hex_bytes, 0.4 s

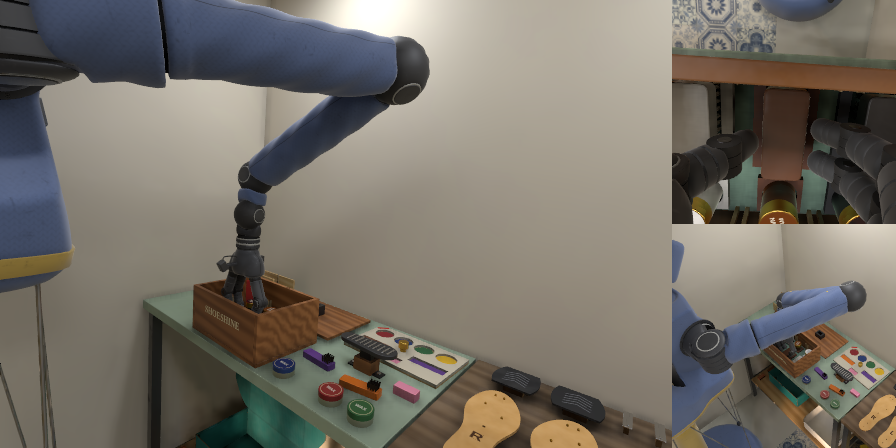R -214 355 890, -1 100 1, -75 -1 66, 43, tips 0 -33 177, 15 32 178, -15 32 178. Base. Camera 421, 1 11 99, 100 -7 0

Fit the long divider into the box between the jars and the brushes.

5DD9ED4E47FF7C452FCF280087B80180077E80180077E801800800800
